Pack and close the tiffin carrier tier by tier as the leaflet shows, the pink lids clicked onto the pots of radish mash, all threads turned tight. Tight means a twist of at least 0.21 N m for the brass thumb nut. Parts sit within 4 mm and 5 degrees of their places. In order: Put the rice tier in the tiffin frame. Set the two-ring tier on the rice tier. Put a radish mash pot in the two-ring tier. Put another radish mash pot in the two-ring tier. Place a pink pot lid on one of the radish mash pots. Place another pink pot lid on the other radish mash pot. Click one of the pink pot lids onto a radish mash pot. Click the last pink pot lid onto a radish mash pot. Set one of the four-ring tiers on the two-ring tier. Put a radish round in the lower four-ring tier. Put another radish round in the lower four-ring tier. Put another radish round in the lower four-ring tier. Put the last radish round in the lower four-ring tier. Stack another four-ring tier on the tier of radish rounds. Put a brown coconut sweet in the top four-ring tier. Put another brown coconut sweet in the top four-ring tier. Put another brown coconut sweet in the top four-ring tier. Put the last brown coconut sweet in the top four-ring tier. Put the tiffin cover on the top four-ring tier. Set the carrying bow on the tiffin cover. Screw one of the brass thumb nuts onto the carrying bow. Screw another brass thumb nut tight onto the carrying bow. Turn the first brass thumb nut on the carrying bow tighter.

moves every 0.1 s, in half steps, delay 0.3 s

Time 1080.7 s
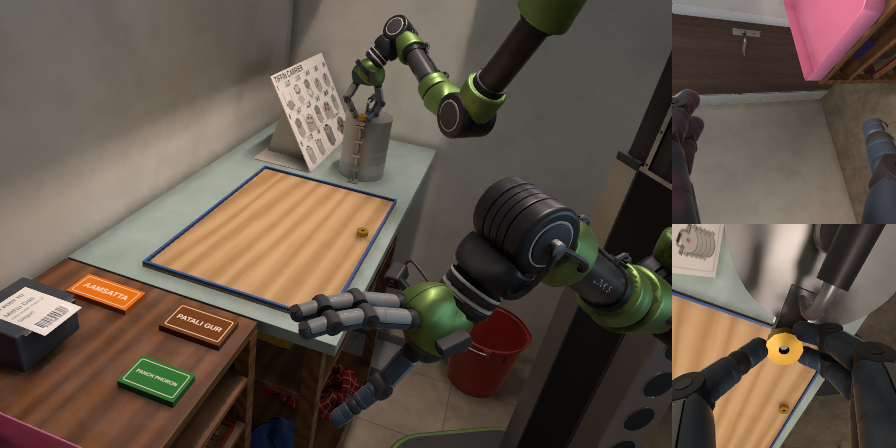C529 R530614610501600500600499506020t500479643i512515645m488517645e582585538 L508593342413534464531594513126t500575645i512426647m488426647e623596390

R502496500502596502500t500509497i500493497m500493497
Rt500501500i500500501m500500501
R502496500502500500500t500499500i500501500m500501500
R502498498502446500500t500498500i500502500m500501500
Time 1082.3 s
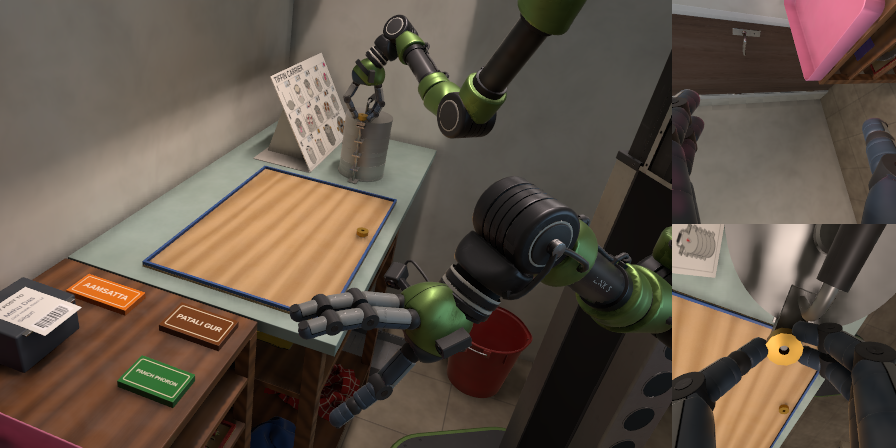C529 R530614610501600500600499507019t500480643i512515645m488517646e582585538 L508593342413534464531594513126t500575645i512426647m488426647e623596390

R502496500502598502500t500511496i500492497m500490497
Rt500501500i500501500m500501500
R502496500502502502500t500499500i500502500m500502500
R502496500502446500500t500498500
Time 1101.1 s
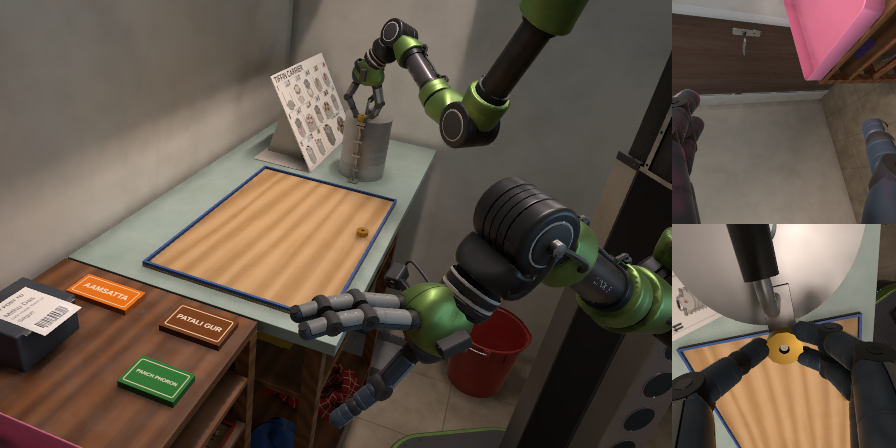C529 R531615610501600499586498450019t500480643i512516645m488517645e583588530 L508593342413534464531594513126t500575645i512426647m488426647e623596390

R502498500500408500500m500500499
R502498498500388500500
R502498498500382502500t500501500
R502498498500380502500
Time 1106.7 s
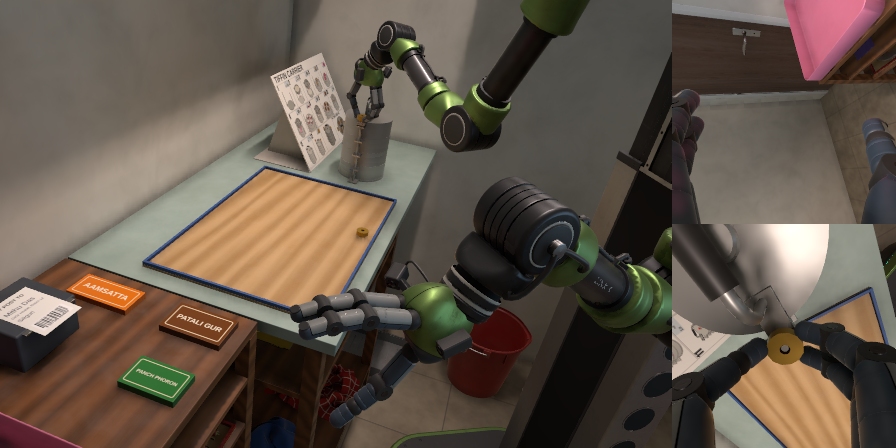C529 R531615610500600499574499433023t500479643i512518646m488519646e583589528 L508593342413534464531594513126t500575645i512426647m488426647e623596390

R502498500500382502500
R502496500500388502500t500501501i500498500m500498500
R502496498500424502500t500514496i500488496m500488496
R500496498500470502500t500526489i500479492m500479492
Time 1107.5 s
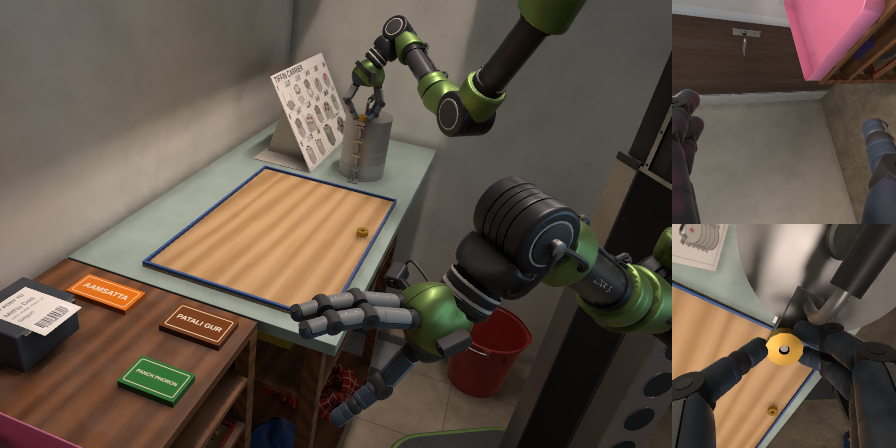C529 R530615610501600501598499522019t500480643i512516645m488517645e582584539 L508593342413534464531594513126t500575645i512426647m488426647e623596390

R502496498500618502500t500521491i500482493m500481493
R502496500502614502500t500516494i500486495m500486495
R502496500502578502500t500506498i500495498m500495498
R502496500502532502500t500499500i500501500m500501500
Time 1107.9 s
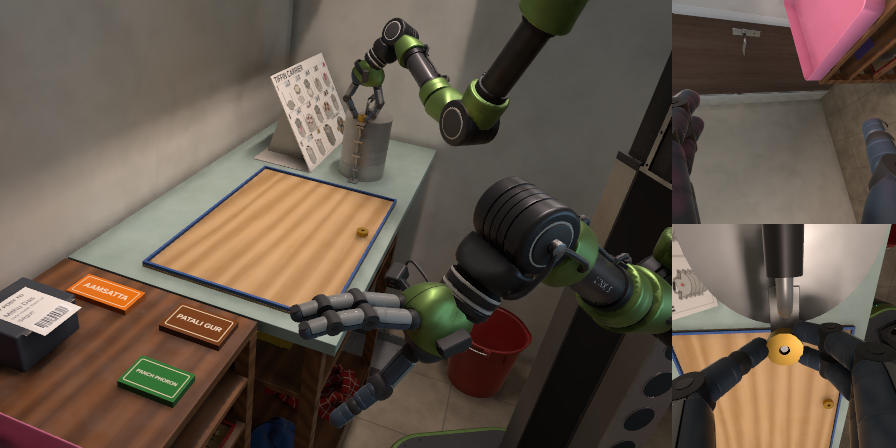C529 R531615610501600500594499466019t500480643i512516645m488517645e583587533 L508593342413534464531594513126t500575645i512426647m488426647e623596390

R500496498502472502500t500498500i500501500m500502500
R502498498502426500500
R502498498500396500500
R502498500500384500500
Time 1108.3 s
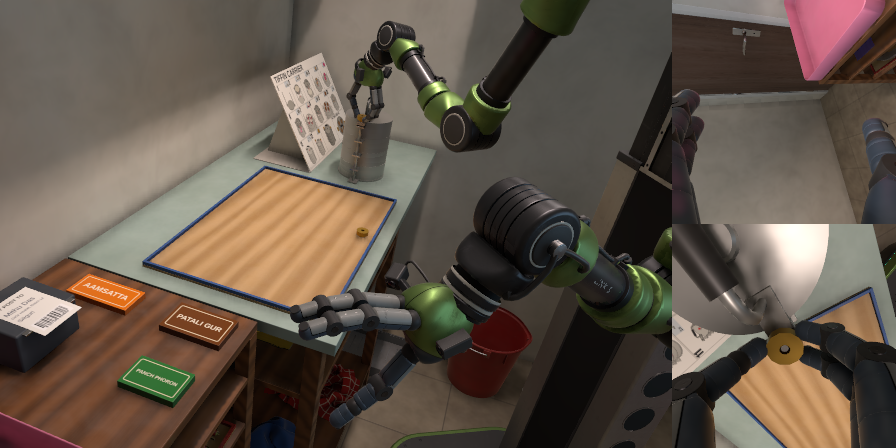C529 R531615610500600499574499433023t500478644i512518646m488519646e583589528 L508593342413534464531594513126t500575645i512426647m488426647e623596390

R502496500500382502500
R502496500500388502500t500496502i500501501m500501501
R502496498500424502500t500509498i500492498m500492498
R500496498500470502500t500522491i500482493m500482493
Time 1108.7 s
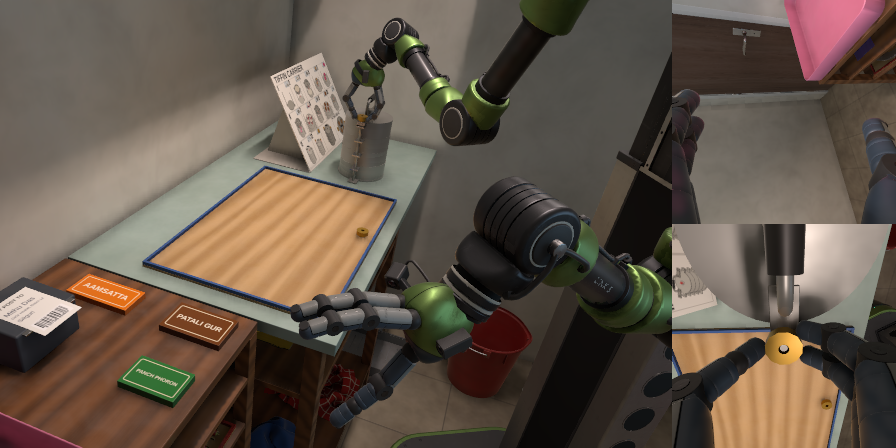C529 R531615610502600500599498484025t500477644i512518646m488519646e583587533 L508593342413534464531594513126t500575645i512426647m488426647e623596390

R502498498498530502500t500531484i500475488m500475488
R502496500498576500500t500526488i500478490m500479491
R502496500500604500500t500524490
R502496500502614500500t500522491i500480492
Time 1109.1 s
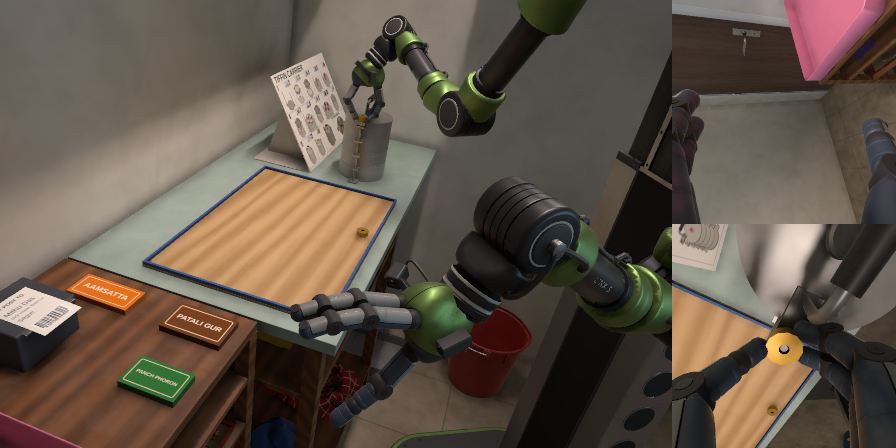C529 R530615610501600501598499522020t500480643i512516646m488517645e582584539 L508593342413534464531594513126t500575645i512426647m488426647e623596390

R502496500502618502500m500481493
R502496500502612502500t500516494i500485495m500486495
R502496500502578502500t500506498i500495498m500495498
R502496500502532502500t500499500i500501500m500501500
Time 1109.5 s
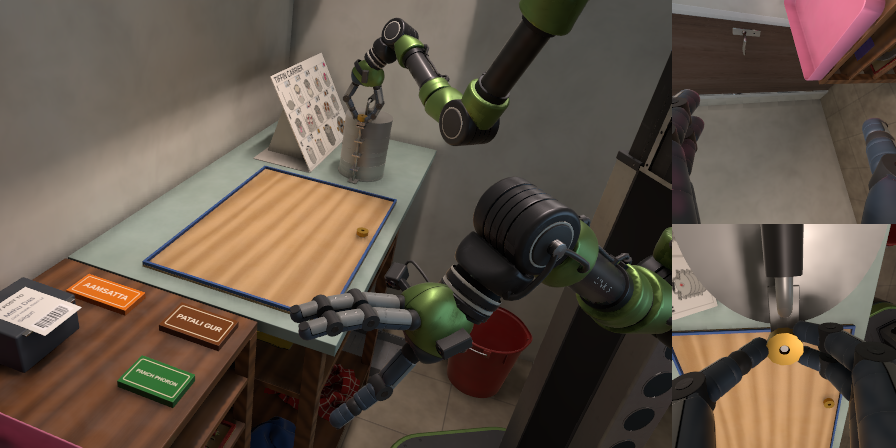C529 R530615610502600499594498465019t500480643i512516645m488517645e583587533 L508593342413534464531594513126t500575645i512426647m488426647e623596390

R502496500502478502500t500498500i500502500m500501500
R502496498502438500500t500499500
R502498498500412500500
R502498498500402500500i500499499
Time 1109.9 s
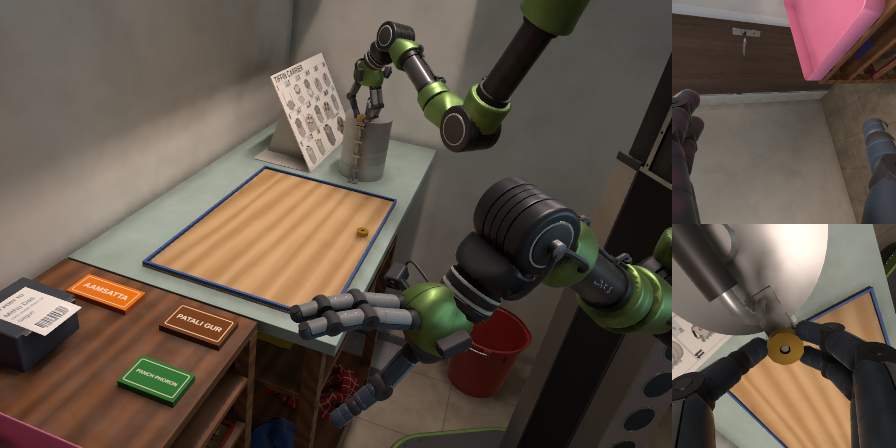C529 R530615610501600500573499432023t500479643i512518646m488519646e583589528 L508593342413534464531594513126t500575645i512426647m488426647e623596390

R502498500500400502500
R502498498500406502500t500497501i500501500m500501500
R502496500500436502500t500509498i500492498m500491498
R502498498500474502500t500521492i500482494m500482494
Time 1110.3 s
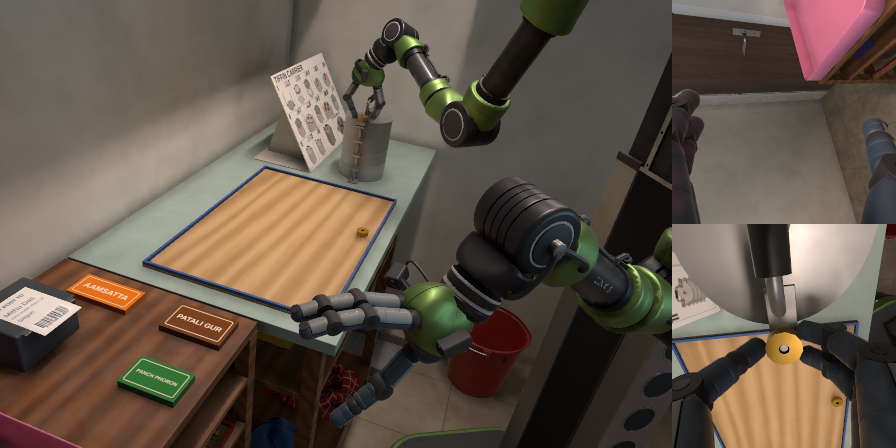C529 R530615610501600500596499474024t500477644i512518646m488519646e583587532 L508593342413534464531594513126t500575645i512426647m488426647e623596390

R502498498498524500500
R502498498498564500500t500520492i500484494m500482493
R502496498500588500500t500518493i500487495m500484494
R502496498502596500500
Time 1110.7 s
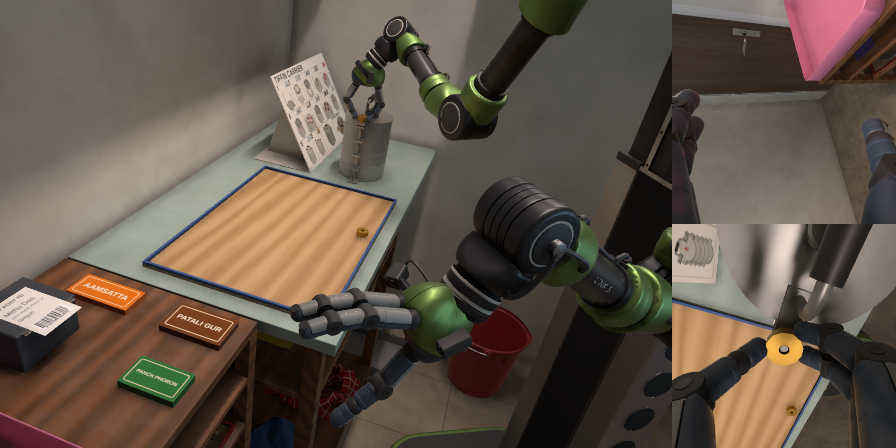C529 R530615610500600501600500506020t500479644i512515645m488518646e583585536 L508593342413534464531594513126t500575645i512426647m488426647e623596390

R502496498502600502500t500519493i500486495m500483494
R502496500502596502500t500515495i500489496m500486495
R500496500502568502500t500505499i500496499m500495499
R500496500502538502500t500499500i500501500m500501500
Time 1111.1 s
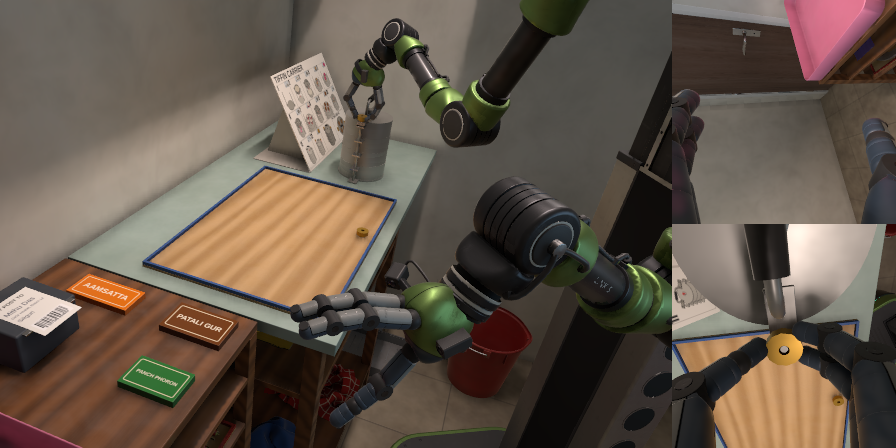C529 R531615610501600500591499459020t500479643i512515645m488517646e583587532 L508593342413534464531594513126t500575645i512426647m488426647e623596390

Rt500498500i500502500m500502500
Rt500498499
hold
R502498498
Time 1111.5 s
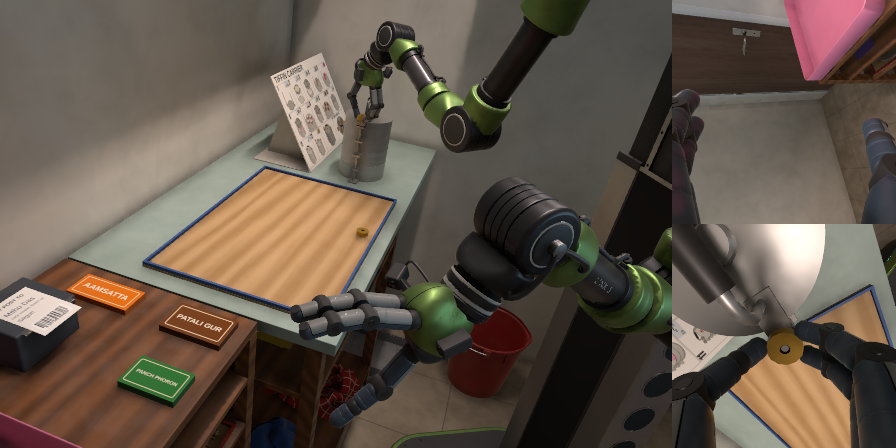C529 R531615610500600500570500429023t500478644i512517646m488520647e583589528 L508593342413534464531594513126t500575645i512426647m488426647e623596390

Rt500502500m500499499
hold
Ri500499499
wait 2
R502480498t500499500i500500499m500500499
R502464496500498500500
R503452488500494500500i500500499
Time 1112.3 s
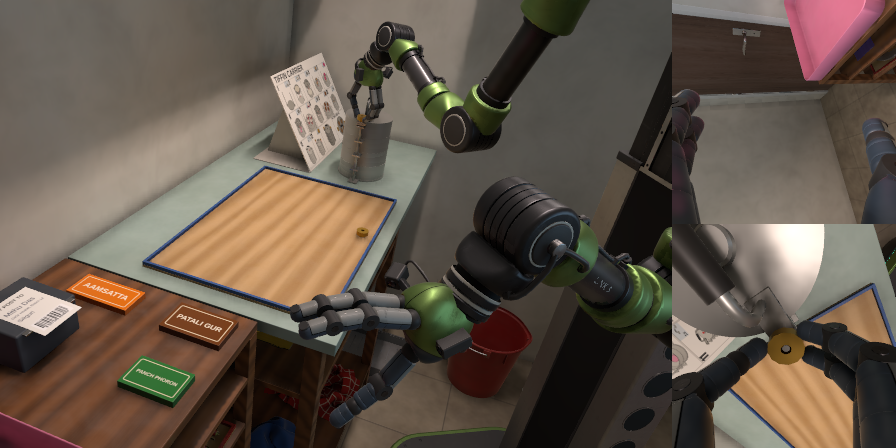C529 R530615610500600500569500428024t500478643i512519645m488521646e583589528 L508593342413534464531594513126t500575645i512426647m488426647e623596390

R505458478500486500500i500502500m500502500
R504474464500476500500t500498501i500505501m500504501
R505496450500468500500t500497502i500505502
R504514438500460500500t500497502i500504502
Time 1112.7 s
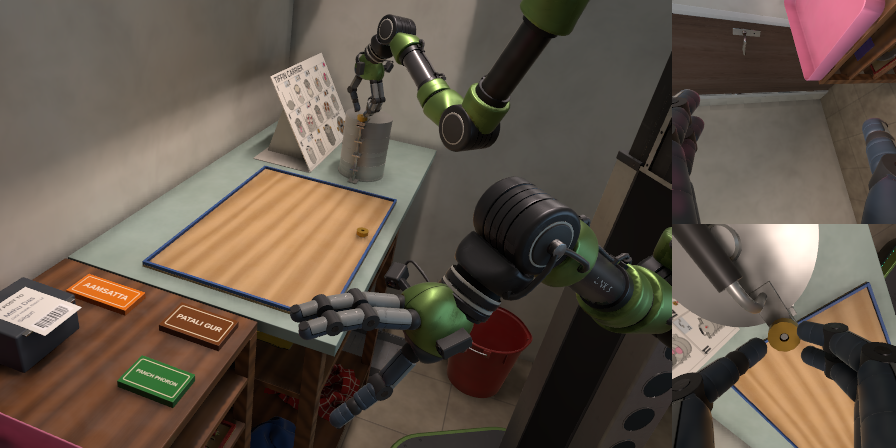C529 R530609609500600500571500429025t500478643i512519645m488521645e583588529 L508593342413534464531594513126t500575645i512426647m488426647e623596390

R506526432500456500500t500498501i500503501
R506532430498454500500
R506536428498452500500t500499500
R506536428498452500500
